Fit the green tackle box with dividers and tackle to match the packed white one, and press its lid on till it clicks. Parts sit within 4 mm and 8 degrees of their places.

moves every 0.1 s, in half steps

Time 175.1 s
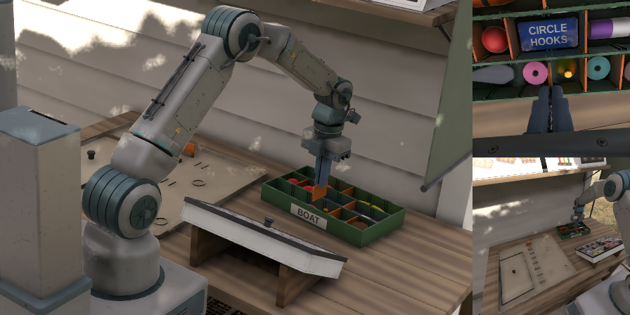C525 R567707664499600500572500431002e509607615

R498498500
hold
R498508500
R498522500
R498538500500502500500
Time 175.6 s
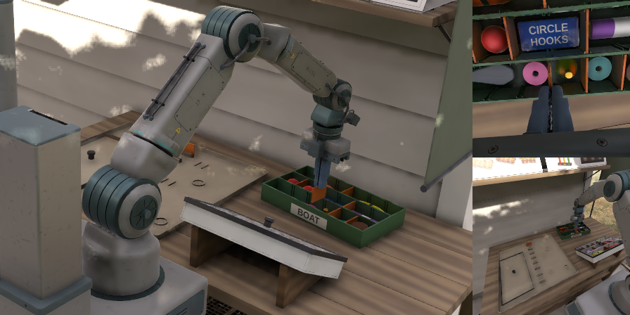C525 R567709664500600500572500431002e509607615

R500546500
R498548500
R498544500
R498532500
hold
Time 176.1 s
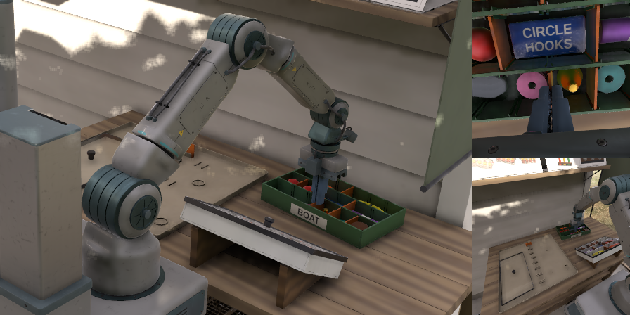C525 R567720664500600500572500430002e512611618

hold
hold
R500500500500500500511
hold
hold
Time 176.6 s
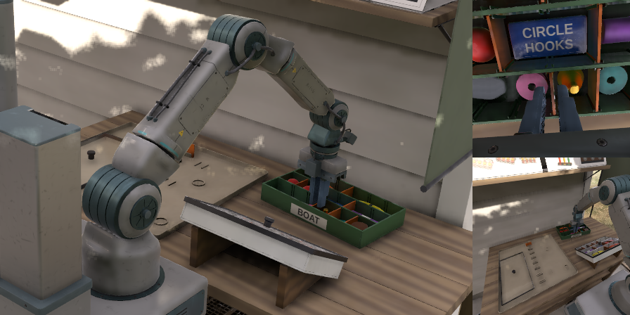C525 R567720664500600500572500430013e512611618

R500500500
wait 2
R497472505500498500500
R489448513500492500500
R467440533502478500500
R441456555502464500500
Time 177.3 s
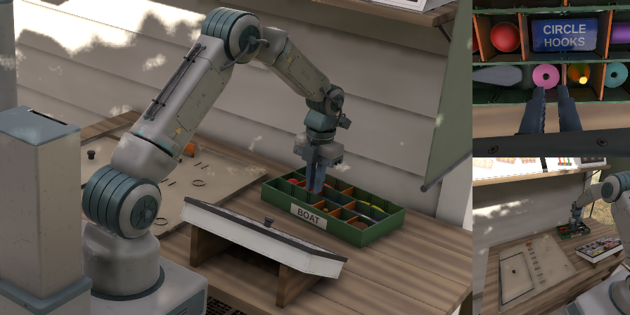C525 R562711669500600501578500438013e508608617

R420476579502452500500
R407490592502446500504
R402500596502442500500
R400502596502440500500
R400502598504438499500
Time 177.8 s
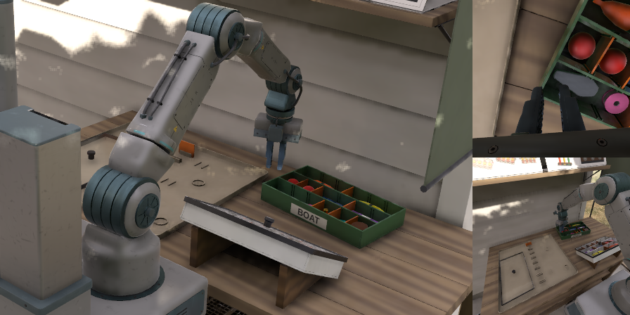C525 R538709692500600502598500482017e500608623

R400502598504438499500
R400502598504440499500
R398502599504440501500
R398502597502440501500
R400502596502440501500
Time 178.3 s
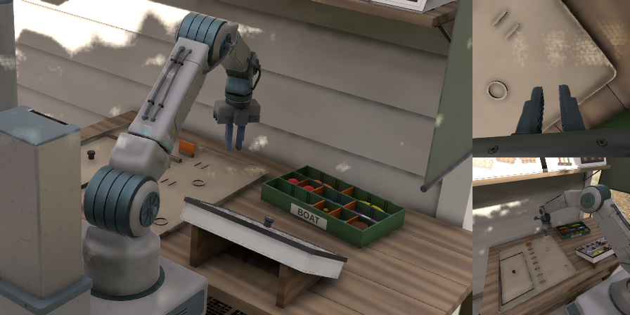C525 R513710716498600504594500535017e494616634

R398504597502440501500
R400506596504440501500
R401508594505442503500
R410508588503446503500
R430508568502458501500
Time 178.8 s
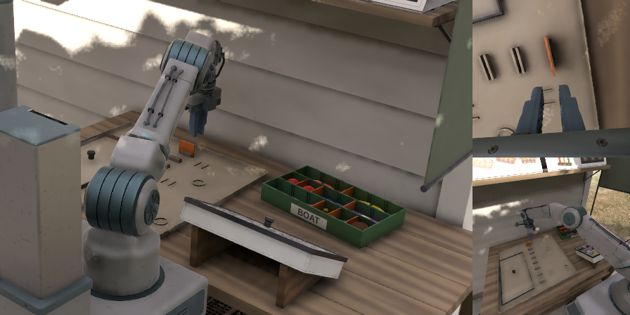C525 R488711740494600504565501576017e486635649

R452506547502472500500
R477500522502486500500
R492500508
hold
hold
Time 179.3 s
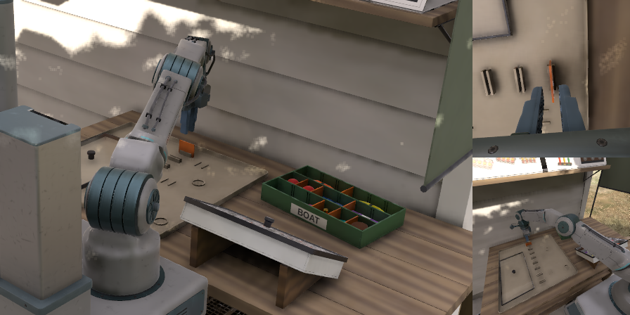C525 R483712744494600504557500582017e481645654

R502520500
R502540500
R502548500
R500536500
R500520500
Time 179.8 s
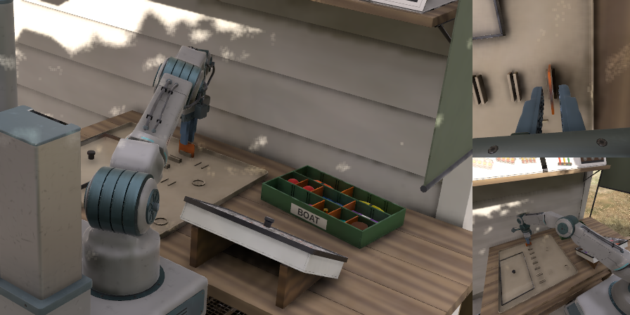C525 R484720744494600504558500582017e482647655

hold
hold
hold
R502500500500498500483
hold
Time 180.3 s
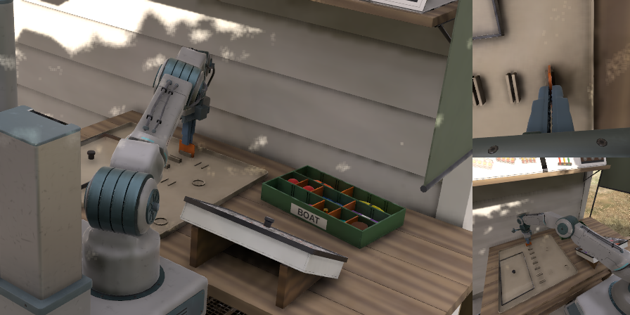C525 R484720744494600505557500582002e482648655

hold
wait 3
R500470500
R501440498500502500500
R510410489500508502500
R526408473500518500500
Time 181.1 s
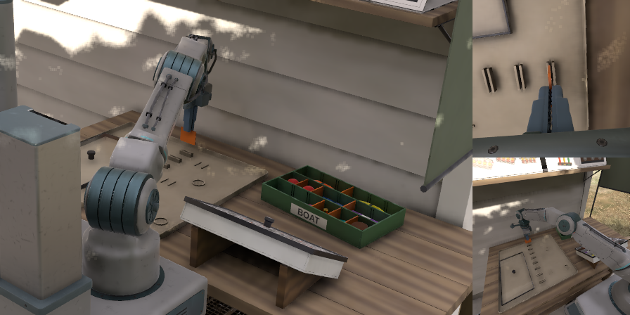C525 R485708743493600505560500580002e482643653

R554428450500534500500
R575460428500550500500
R590486412498560500500
R595496407498564500500
R595500407500566500500
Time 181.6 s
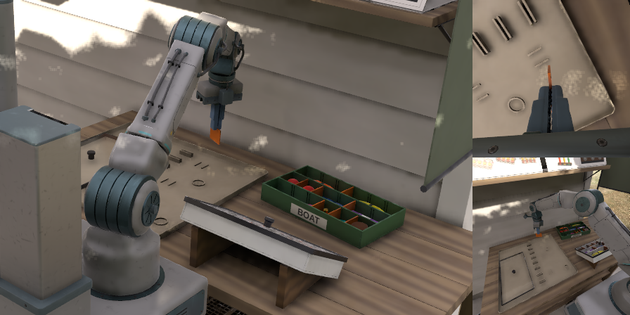C525 R505701723496600507590500544002e490619638

R599502406500566500500
R598502404498564500500
R597500407498564500500
R597500407500564500500
R597502407500566500500
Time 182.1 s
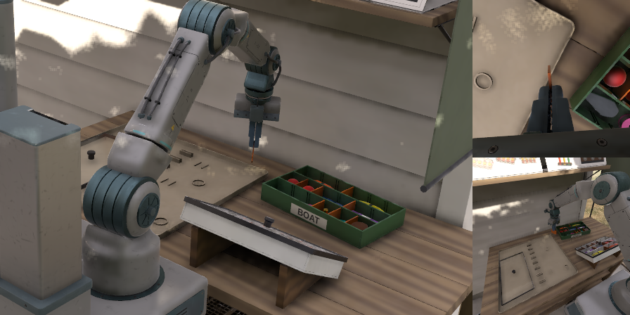C525 R530701700501600509599500488002e496607624

R596508405498566500500
R595514407498564500500
R593520410500562498500
R588524413500558498500
R568520432500546500500
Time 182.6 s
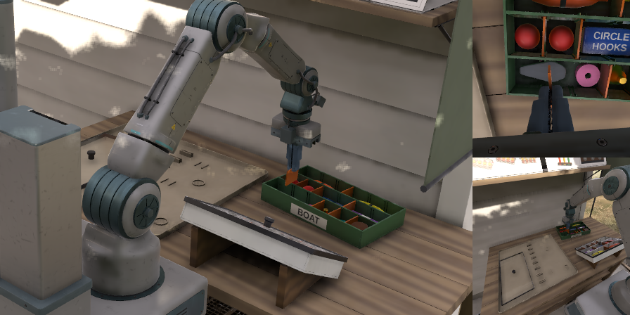C525 R554705677505600507579500438002e501603616

R546516454500532500500
R523508478500516500500
hold
hold
hold
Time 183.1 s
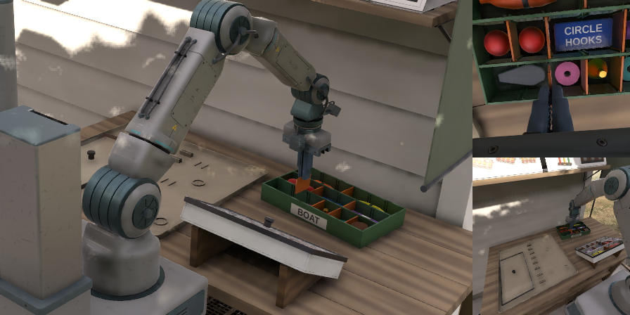C525 R558707673505600506572501430002e503603615

hold
R502514500
R502530500
R500546502
R500550502
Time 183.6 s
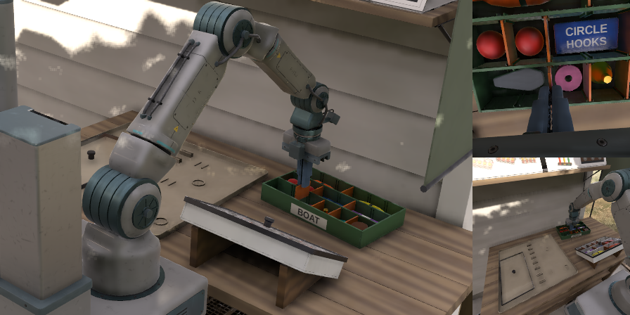C525 R558713673505600506572501431002e505605617

R498546500
R498540500
R498524500
hold
hold
R500502500500500500511
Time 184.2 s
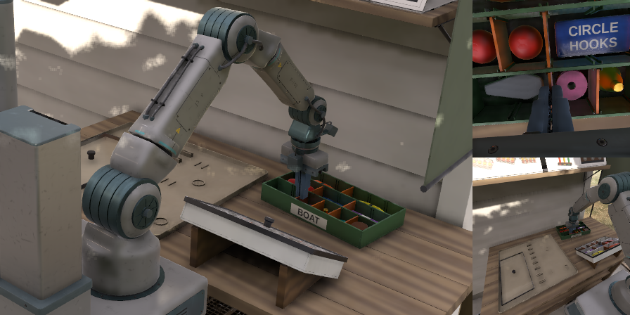C525 R558720673505600506572501431002e507609619

hold
hold
hold
R500498500
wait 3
R495472503
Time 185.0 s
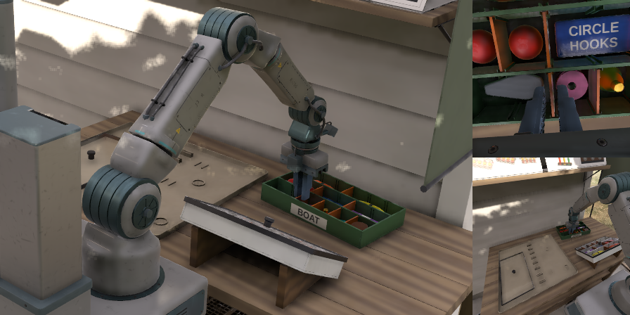C525 R558720673505600506572501431013e507609619

R485446506
R455440517498498500500
R423456529
R392478540498496500500
R377492544498494500523e434482516
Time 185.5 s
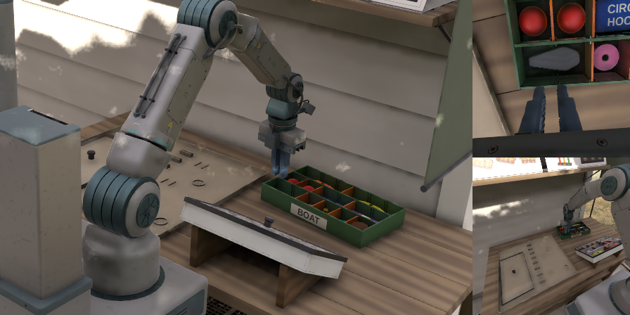C525 R541709680505600505573500432013e496602618

R370500548499494502500
R368500550499494502500
R368500548499494502500
R368500548499494502500
R368502548497496503500
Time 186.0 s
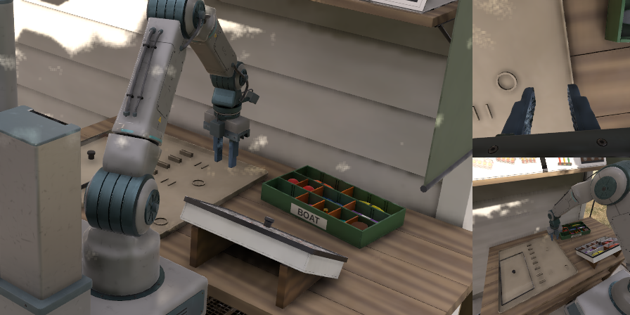C525 R507709692503600504577500436036e481600622

R368502548498496500500
R368502550498494500500
R368502548499494502500
R370502548499494502500
R368502548499494502500
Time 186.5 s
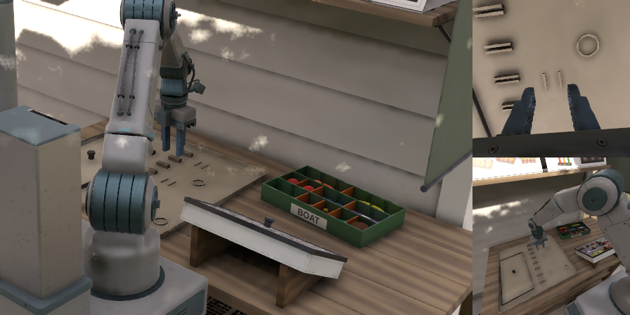C525 R473710704502600502580500440036e467603628

R368500550499494502500
R368502548499494502500
R368504548499494502500
R368506548
R374508549498496500500
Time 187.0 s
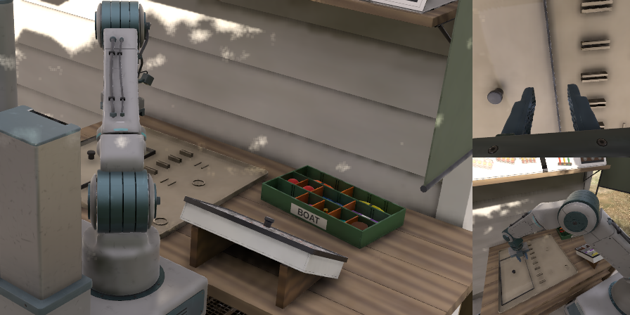C525 R440711716501600501582500443036e452612637

R383510545500494500500
R408510535500494502500
R437506521
R470502511
hold
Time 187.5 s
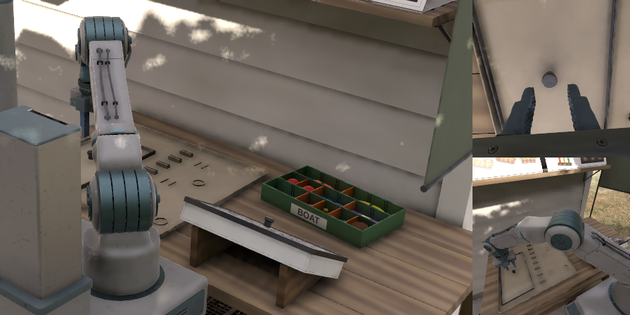C525 R422712722500600500584500446036e442623643

hold
hold
hold
R500520500
R498540500
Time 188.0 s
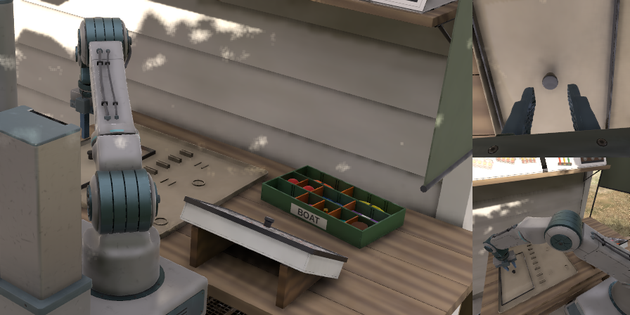C525 R422715722500600500584500446036e442623643

R498558499
R498556499
R500546498
R500532500
R500516500
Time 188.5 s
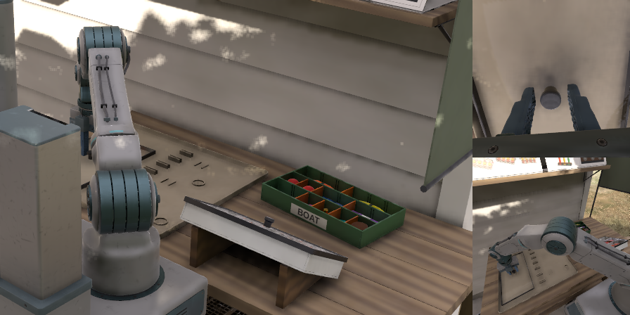C525 R422726722500600500584500446036e441629646

hold
hold
R502500500500500500464
hold
hold
R500500500
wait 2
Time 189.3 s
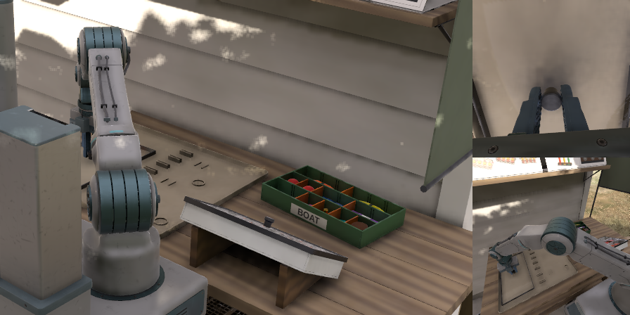C525 R422726722500600500584500446021e441629646

R500472500
R502442500
R514410497500498500500
R533404490500492500500
R567424480500484500500
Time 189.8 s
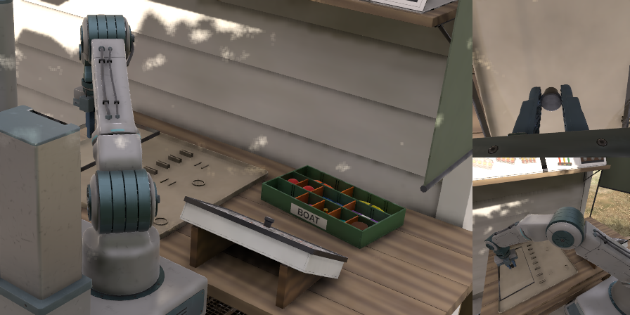C525 R426710721500600501586500449021e444621642

R597456468500476500500
R623482462498470500500
R632492460498468500500
R636498457500466500500
R635500455500466500500
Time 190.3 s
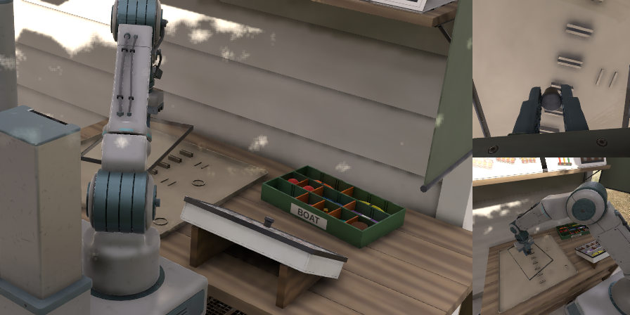C525 R458706712500600500597500475021e461609634

R633500455500466500500
R634500457500468500500
R634498457500466500500
R634498457500466500500
R634498457500466498500
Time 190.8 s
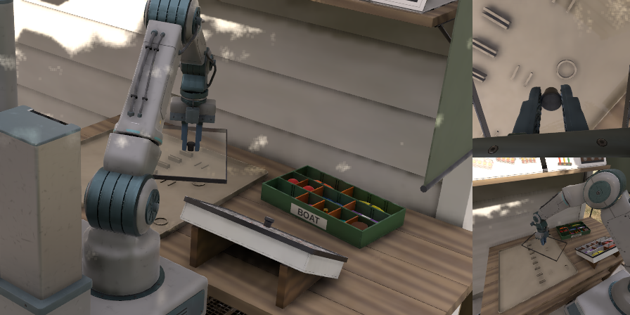C525 R491707701499600500600501505021e479603627

R634500457500468498500
R634498459500468500500
R636500457500468500500
R636500457500466500500
R634500457500466500500
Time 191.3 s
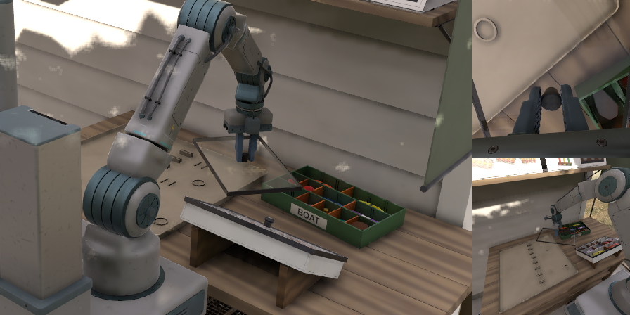C525 R526707691500600500594500534021e496604621

R634500457500466500500
R634502459500466500500
R634506457500468498500
R632512458500468498500
R626520459502468500500
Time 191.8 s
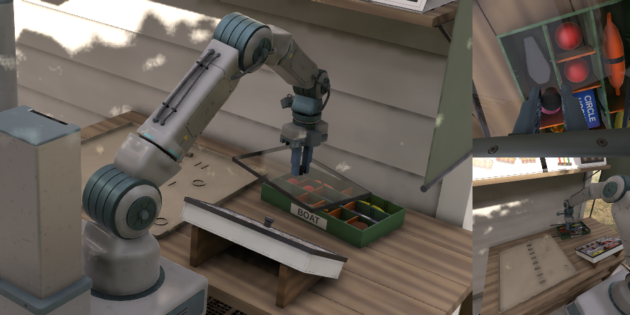C525 R560709680500600500580500560021e514611616

R619524463500470500500
R592522472500476500500
R561514481500484500500
R528506489
R511500495
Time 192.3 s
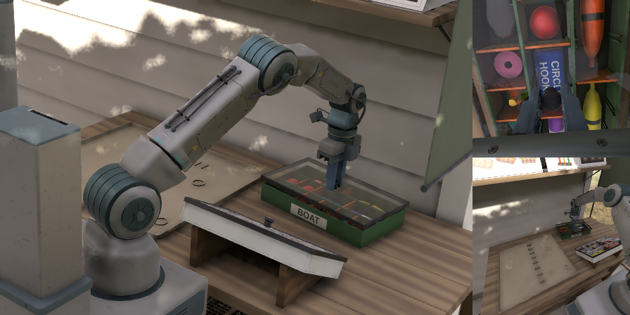C525 R577713675499600500570501572021e526620613

hold
hold
hold
R498506499500498500500
R498512499
R498514499
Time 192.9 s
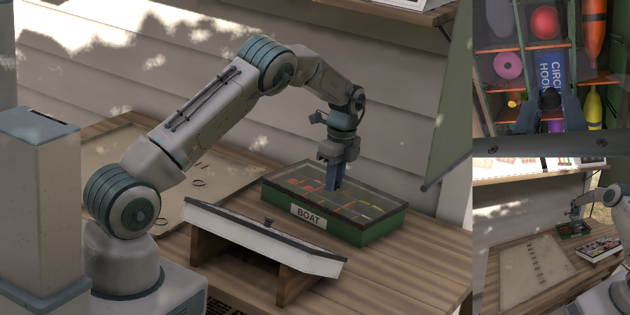C525 R577714675500600500569501572021e526621613

R500510500
R498508500
R500508500
R500506500
Re496502507
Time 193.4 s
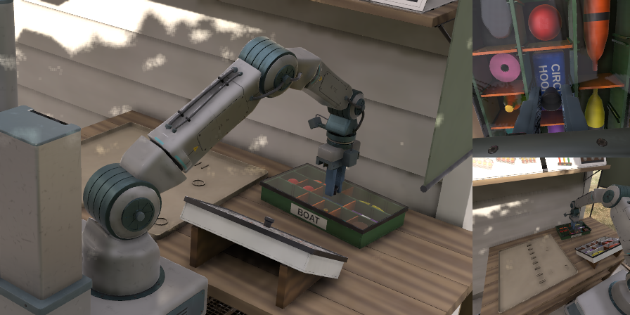C525 R577717675500600500569500572021e526621613

R498500500
hold
hold
R498506500
R498512500
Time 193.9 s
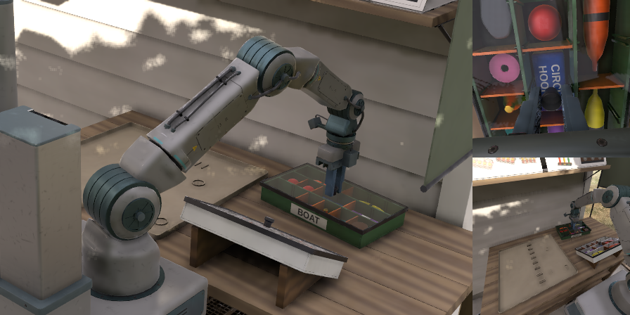C525 R577717675500600500569500572021e526621614

R498520500
R498524500
R498526500
R498522500
R498516500
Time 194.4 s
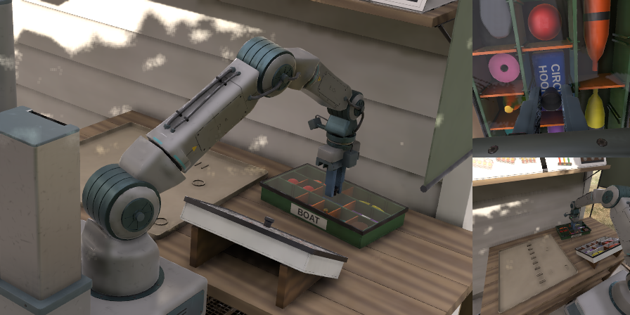C525 R577717675500600500569500572021e526622614

R498508500
R498498500
R498492500
R498490500
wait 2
R498494500
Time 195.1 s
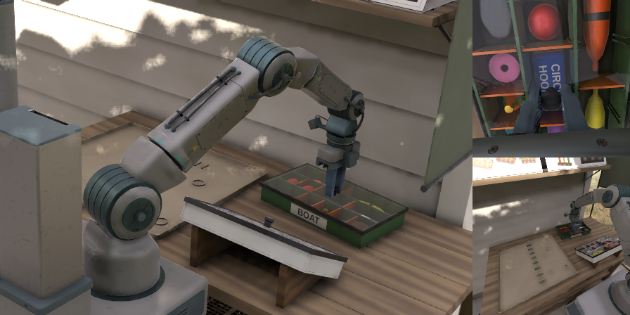C525 R577717675500600500569500572021e526621614

R498500500500500502529
hold
R498500500
hold
R500496500
R500476500
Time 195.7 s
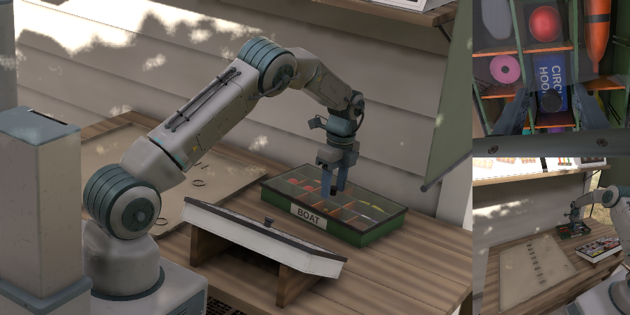C525 R577717675499600500569500572050e526622614

R500452500
R495428495
R487418487
R468420469
R449430451
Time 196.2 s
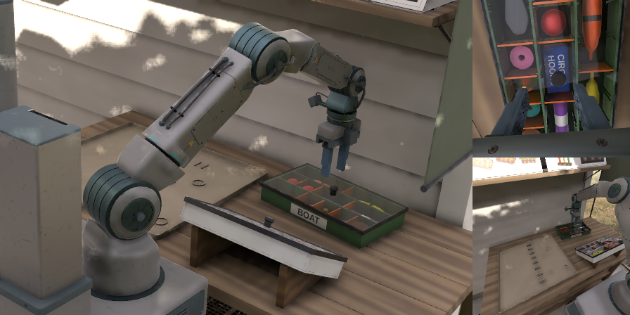C525 R574701672499600500569500572050e521612609

R434444438
R433456434
R444470446
R462480464
R481490482
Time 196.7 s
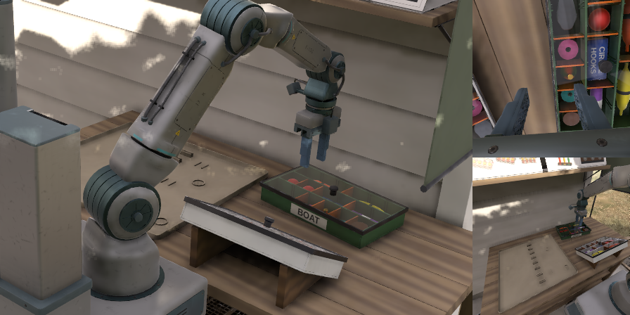C525 R560690658500600500569500572050e508596597

hold
hold
hold
hold
hold
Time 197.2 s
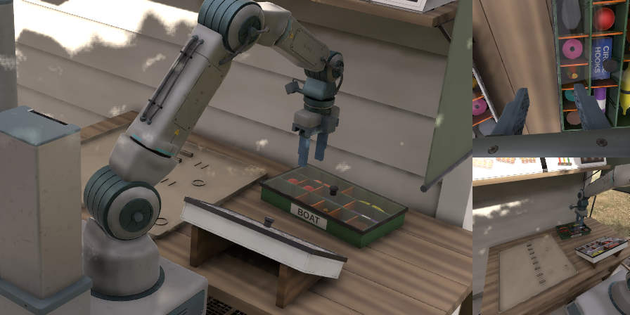C525 R559690657499600500569500572050e507596596

hold
hold
hold
hold
hold
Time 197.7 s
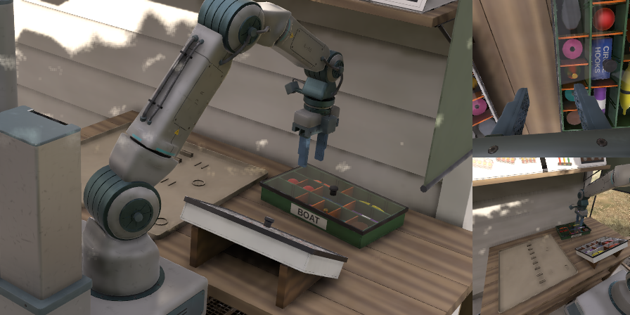C525 R559690657499600500569500572050e507596596

done
